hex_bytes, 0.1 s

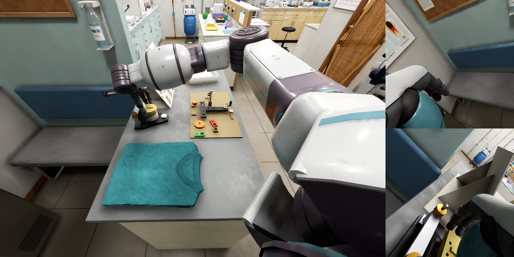R -244 479 627, 19 98 4, -10 -2 99, 84, tips 21 5 153, 33 110 155, 9 111 155. L -563 105 208, 0 100 0, 73 1 -68, 119, tips 22 14 152, 30 -130 154, 6 -130 154. Base. Head -47 45. Camera 572, 0 71 70, 100 0 0

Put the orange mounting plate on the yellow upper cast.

8008008008008008004C77FF8178008008008008027F3800800800800800800800000800800800800800800800800800800800800800800
